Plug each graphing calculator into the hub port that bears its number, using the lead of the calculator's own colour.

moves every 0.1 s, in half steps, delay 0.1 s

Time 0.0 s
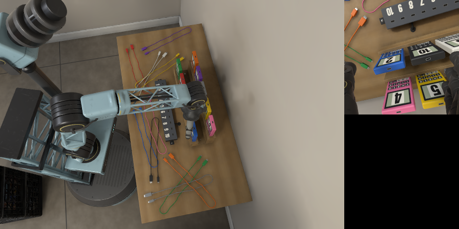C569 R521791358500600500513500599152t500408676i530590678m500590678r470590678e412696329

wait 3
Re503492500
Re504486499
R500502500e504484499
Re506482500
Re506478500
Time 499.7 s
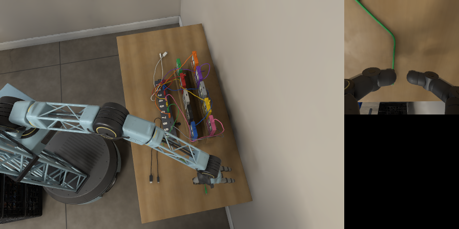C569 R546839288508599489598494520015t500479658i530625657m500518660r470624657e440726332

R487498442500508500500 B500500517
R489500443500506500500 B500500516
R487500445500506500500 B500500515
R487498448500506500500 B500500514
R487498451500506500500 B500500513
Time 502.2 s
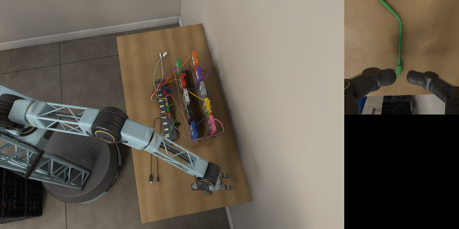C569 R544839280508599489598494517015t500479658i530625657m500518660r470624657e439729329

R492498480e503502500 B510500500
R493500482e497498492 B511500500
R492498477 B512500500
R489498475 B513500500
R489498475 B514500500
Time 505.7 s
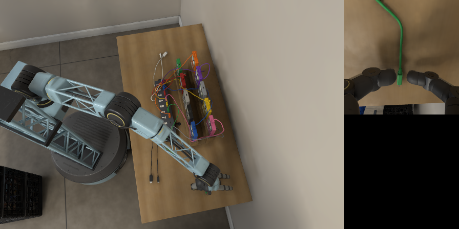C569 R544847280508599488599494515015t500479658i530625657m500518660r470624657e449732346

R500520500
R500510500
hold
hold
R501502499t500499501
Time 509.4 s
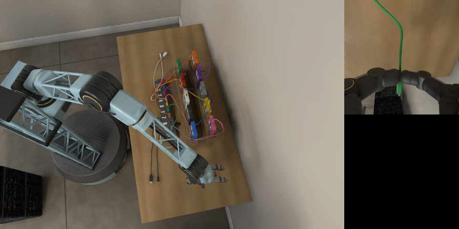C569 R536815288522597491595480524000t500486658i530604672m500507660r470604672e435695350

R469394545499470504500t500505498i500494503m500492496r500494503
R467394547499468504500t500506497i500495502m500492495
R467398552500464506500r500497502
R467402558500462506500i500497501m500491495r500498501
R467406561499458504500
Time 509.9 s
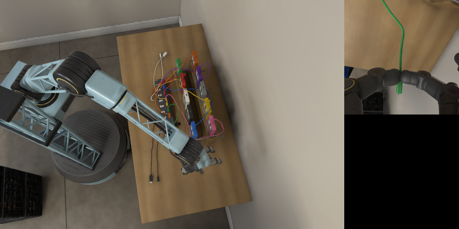C569 R528787300521598496585483550000t500487658i530596675m500507660r470596675e421675356

R469410565499456504500
R470416569497454506500
R469422574497452506500
R470426578497450506500
R470432581496448504500
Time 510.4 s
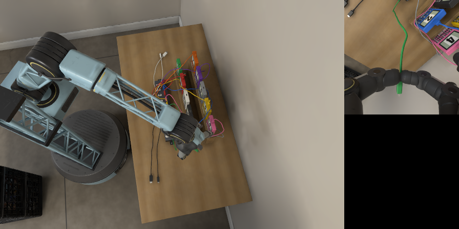C569 R520764319518598501558488580000t500487658i530595676m500507660r470595676e406660362

R472440582497446503500
R470444586497446503500
R472448588497446503500
R475450591496446501500
R476456592496446501500
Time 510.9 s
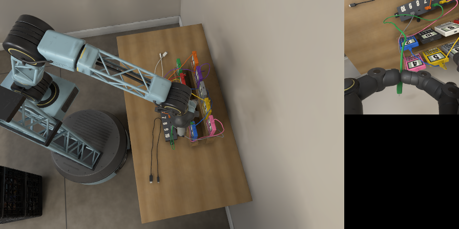C569 R512747341515599505513493599000t500487658i530595676m500507660r470595676e394651369

R476458592496444501500
R475464593497444500500
R476468595497444500500
R476470595499446501500
R479474598500446500500
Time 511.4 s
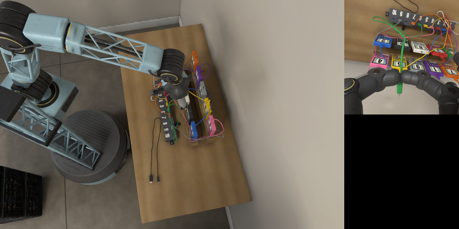C569 R505737367512599508462497592000t500487658i530595676m500507660r470595676e385645376

R479480598500446500500
R480484599500446500500
R483486602500446500500
R482490603500448500500
R482496606501450501500
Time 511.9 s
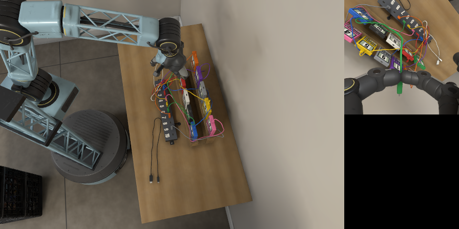C569 R500732394507599511421499561000t500487658i530595676m500507660r470595676e382643381

R483500610501452501500
R486506610499454501500
R484508612496456501500
R486512613490456501500
R489516613482458501500
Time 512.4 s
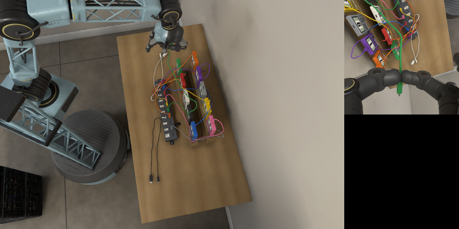C569 R496732424500599511402498520000t500487658i530595676m500507660r470595676e385645386

R492522610475462500500
R492526607467466499500
R494528593463476497500e551532562
R499530581460488494500e548536568
R501534564459496493500t500505497m500492495r500499500e545542579
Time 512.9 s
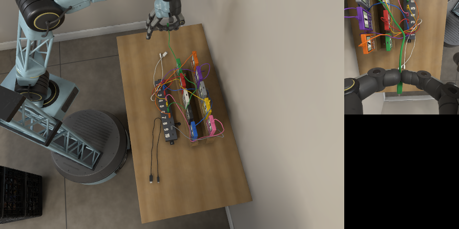C569 R493738452500599485401498487000t500487658i530595676m500507660r470595676e398651401

R503538557456498493500
R506540545455500492500t500506497m500491495
R510542530453500490500
R511546517452498492500
R514548508453498493500
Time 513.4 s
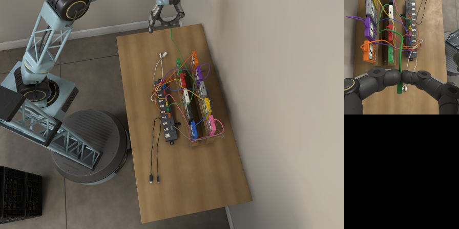C569 R495748464506585447401498486000t500487658i530595676m500507660r470594676e409664424

R510534501469500494500
R504512499487500496500
Rt500504498m500493496
Rt500503499i500501500m500495498r500502500
Ri500505498r500506498
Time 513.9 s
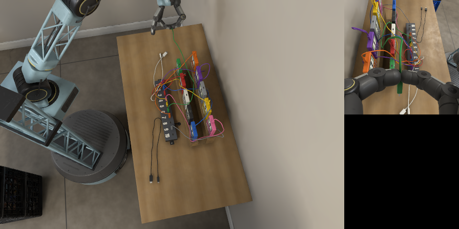C569 R497754465509570429401499486000t500487658i530595676m500507660r470594676e414673435

Ri500507497r500507497
R500500497t500503498i500506497m500495497r500506497
R500500497i500505497r500505497
R500500497
hold
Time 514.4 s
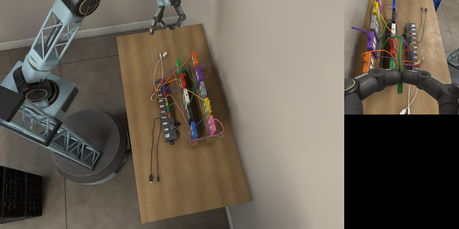C569 R497754465509570429401498486000t500487658i530602673m500507661r470602673e414673435

hold
hold
R507522496480500497500
R516544490460500494500
R521562490452498494500
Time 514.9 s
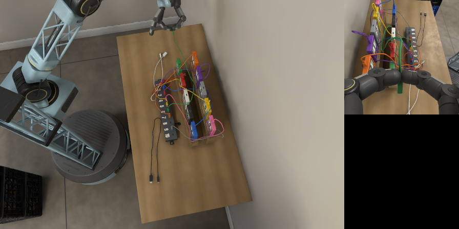C569 R498757464510563423401498486000t500487658i530604671m500507661r470604672e415675437

R520558483452498492500t500504497i500499501m500494496r500499501
R518558476452498492500i500496502m500493496r500496502e517580574
R520566475453498493500t500505497i500494503m500492495r500494503e504582583
R521574467453498493500t500506497i500494503m500491495r500494503e492588591
R520574458459498493500i500495503m500490494r500495502e487594589
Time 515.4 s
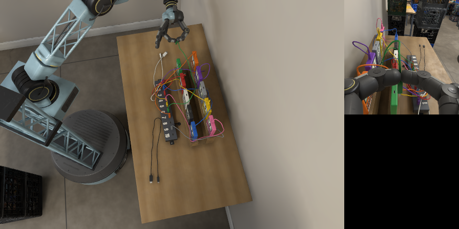C569 R504773458513524404401498486000t500487658i530600674m500507661r470600674e420696456

R520570455472498494500r500496502e490578564
R516560456483498497500i500497501
R513544462
R508532472t500505497m500492495
R503516486
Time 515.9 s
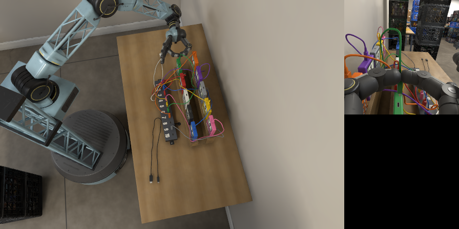C569 R509789446514505401401498486000t500487658i530594676m500507661r470595676e421714469

Rt500503498i500502499m500495497r500501499
Ri500505498r500505498
Ri500507497r500507497
R500500500i500507497r500507497
hold
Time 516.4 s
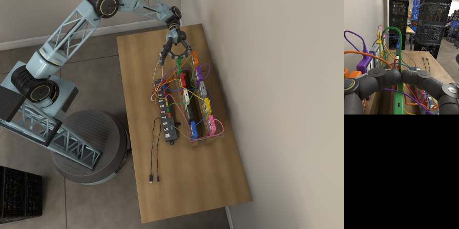C569 R509789446514505401401498486000t500487658i530600674m500507661r470600674e421714469

Ri500503498r500503498
R500500503
hold
hold
hold
R499510499497502500500
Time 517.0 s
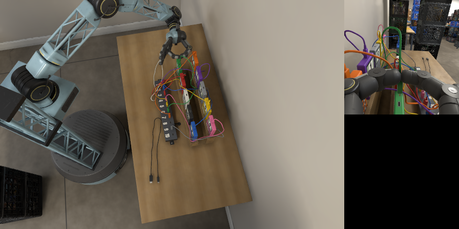C569 R509789446514505401401498486000t500487658i530604672m500507661r470604671e421714469

R499518499493502499500
R500520500493502499500
R499514501496502499500
R499512501497500500500
R500508500497500500500
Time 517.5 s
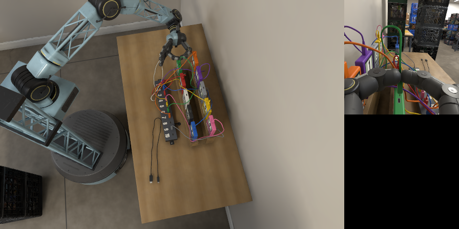C569 R508793446512501401401498488000t500487658i530604671m500507661r470604671e422720471

hold
hold
hold
R500504503
R500508506
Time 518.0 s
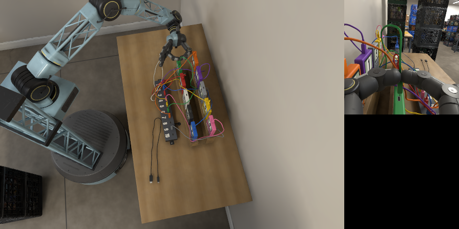C569 R509794446512500401401498488000t500487658i530604671m500507661r470604671e422721471

R500510503
R500508500
hold
hold
hold
R500498497
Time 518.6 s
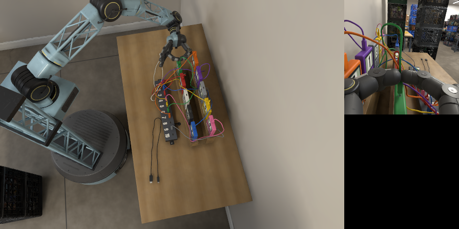C569 R509796447512500401401498488000t500487658i530604671m500507661r470604671e423723472

R500498494
R499500496
R499504499
R500506500
R500506500
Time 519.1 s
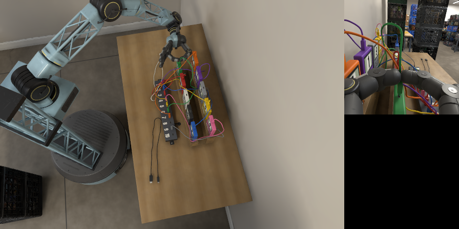C569 R509796446512500401401498488000t500487658i530604671m500507661r470604671e423723471

R500504500
Rt500504498m500494497r500499500
Ri500497502m500493496r500497502
Rt500505497i500495503r500495503
Rt500506497i500494503m500491495r500494503
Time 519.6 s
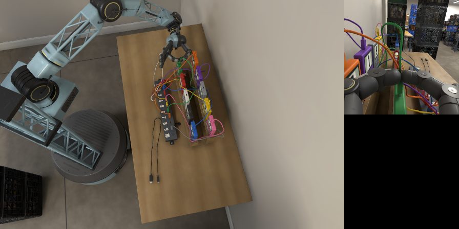C569 R509797446512500401401498488000t500487658i530603672m500507661r470603672e423723471

R500504500i500494503m500490494r500494503
R500506500
R500506500r500497501
R500508500i500498501
hold
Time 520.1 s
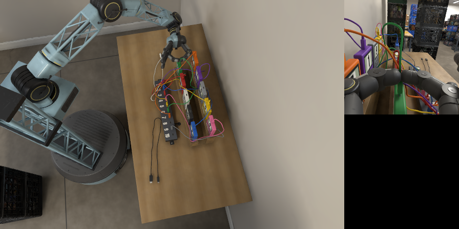C569 R509797446512500401401498488000t500487658i530596676m500507661r470595676e423723471

hold
R499506501
hold
hold
R500502500
R500498500
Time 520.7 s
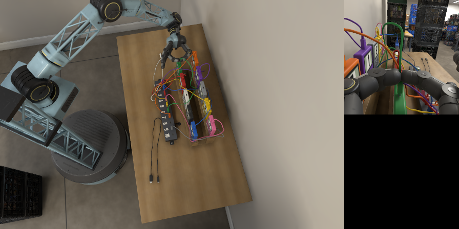C569 R509797446512500401401498488000t500487658i530595676m500507661r470595676e423723472

hold
R500500497
R501502499t500504497i500499500m500493496
R500504500i500501500r500501500
R500506500
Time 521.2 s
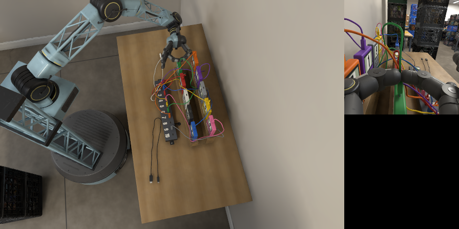C569 R509797446512500401401498488000t500487658i530594676m500507661r470595676e423723471

R500508500t500505497m500492495
Rt500506497i500499500m500491495r500499500
Rm500490494
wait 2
R497508503t500508495m500487492
Rt500509495m500486491
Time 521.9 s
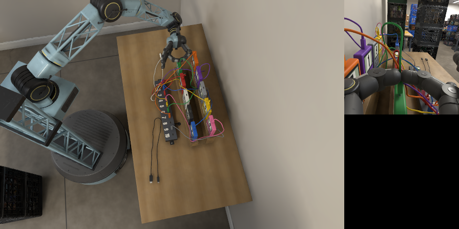C569 R509797446512500401401498488000t500487658i530595676m500507661r470595676e423723471

R499512504
R499514504
R499514504
hold
hold
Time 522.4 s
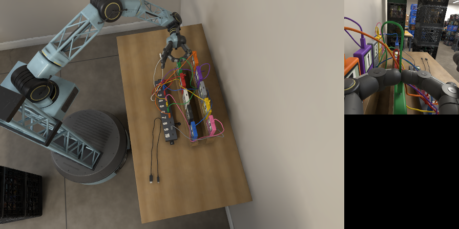C569 R508798446512500401401499488000t500487658i530595676m500508661r470595676e423724472

hold
R497518506
R496522507
R496526507
R497526506
hold
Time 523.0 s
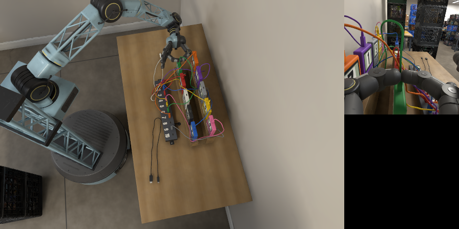C569 R508799447512499401401499488000t500487659i530595676m500508661r470595676e423725472

R500524503
R500514500
R501504496
hold
R500502497
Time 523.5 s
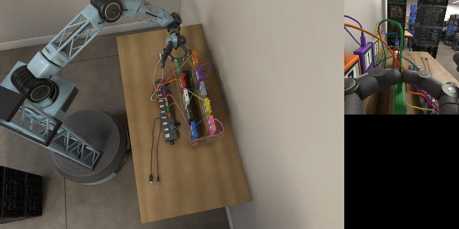C569 R508799447512500401401499488000t500487659i530595676m500508661r470595676e423725472

hold
hold
R499500499500500500500t500508495i500503499m500487492r500503499
R500498500t500502497i500514493m500497496r500514493
Rt500495499i500523486m500507498r500518490
R500498503t500492499i500522485m500511499r500521486
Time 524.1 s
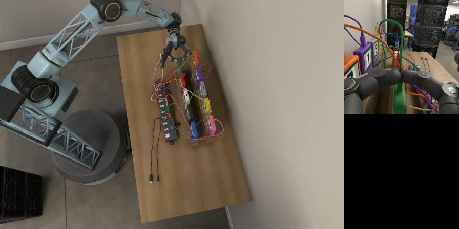C569 R508798447512500401401498488000t500487659i530600674m500508661r470599674e423724472

R497498508t500491500i500515488m500512500r500518487
R496498516t500495500i500509492m500506501
R496498530i500505496r500506495
R494494542e486518523
R492486554e473518533
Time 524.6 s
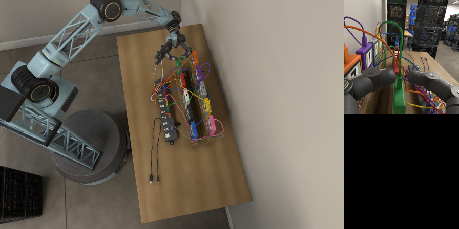C569 R508798450512500401401498488017t500479657i530624657m500519660r470624658e422725473

R489474554e475510528
R487460541
R489444523
R483416517e459450516
R477394517503500500500e445430516
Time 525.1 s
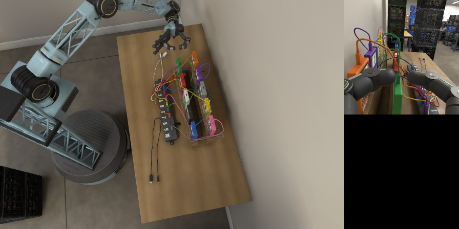C569 R505789462512500401401498488017t500479657i530625657m500519660r470624657e416724479

R476390510513500501500e449408497
R480398497525500503500
R484410484533502504500
R486420477535502504500
R489430469540502506500
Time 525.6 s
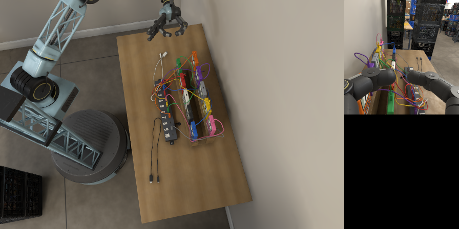C569 R499762463512516402401498487017t500479657i530625657m500519660r470625657e404699475

R490438462542502506500
R494444455544508504500
R499450448545526503500
R501456442545544503500
R504464436544554499500
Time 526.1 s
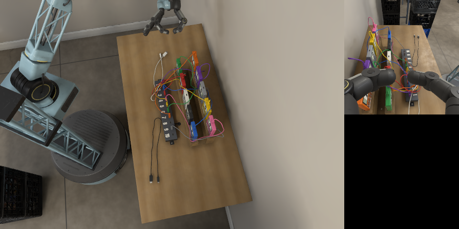C569 R497747452504553415400500495017t500479657i530625657m500519660r470625657e400674455

R503468432542560494500
R503472429541564490500
R504476428537568486500
R504478428533570484500
R504482431528570480500
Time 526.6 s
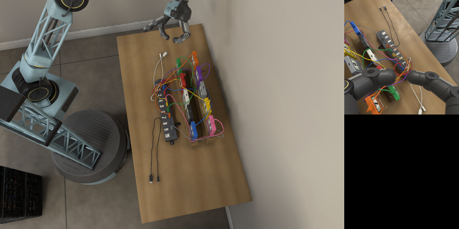C569 R497739435472581449412500548017t500479657i530625657m500519660r470625657e408667434

R506484432523572477500
R506486432520574477500
R507488434516574476500
R507488434511574475500
R507488436507576476500e462468470
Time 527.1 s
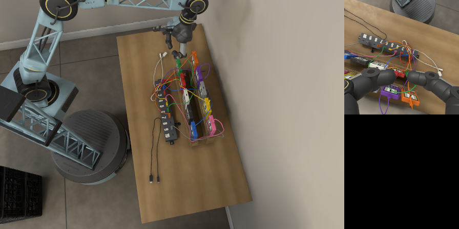C569 R498735418470595489462499592017t500479657i530625657m500519660r470625657e404659417

R508490438503576477500
R510494439499574479500
R511494438496574482500
R513494439494574483500
R514496441493574487500
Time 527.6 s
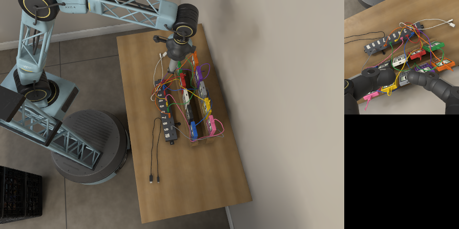C569 R501733401489599506532498595017t500479657i530625657m500519660r470625657e395651411

R514496441494576492500
R517496441494576494500
R518498439497574497500
R520500438499574499500
R521502436499574499500
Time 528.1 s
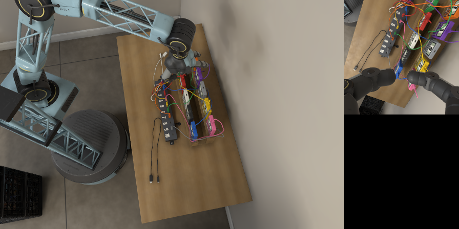C569 R505732384499600505587498550017t500479657i530625657m500519660r470625657e395651410

R521502439497574500500e533522510
R523502438499576501500e538526510
R524502436500576500500e540526503
R524504434499574499500
R521504445499562499500
